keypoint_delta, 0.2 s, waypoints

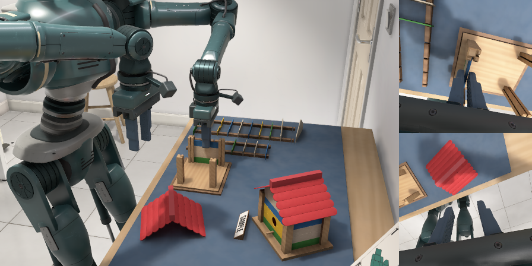R -130 433 855, 0 100 0, -39 0 -92, 40. L 15 585 1137, 0 100 -1, -24 -1 -97, 7. Base. Camera 1513, 0 44 90, 100 1 0

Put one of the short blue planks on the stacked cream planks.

R500500500 L500500500498500491502500509 B500500500
